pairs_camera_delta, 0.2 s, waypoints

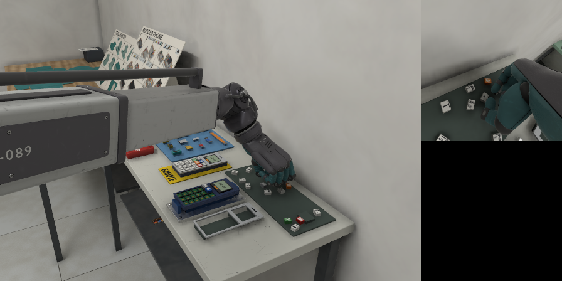R 150 101 862, 4 81 58, 85 28 -45, 0, tips 17 35 104, 18 61 105, 6 36 86, -9 32 78, -18 32 70. Base. Camera 479, 1 -90 -43

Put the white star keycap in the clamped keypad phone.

position x=+3 y=+5 z=+10 rotation rx=+0.0 ry=+0.2 rz=+0.1 grip=+6 thumb thumb_x=+0 thumb_y=-5 thumb_z=+0 index index_x=-1 index_y=+5 index_z=+1 middle middle_x=+0 middle_y=+0 middle_z=+0 ring ring_x=+0 ring_y=+0 ring_z=+0 little little_x=+0 little_y=+0 little_z=+0 | base forward=+0 left=+0 turn_left=+0.0
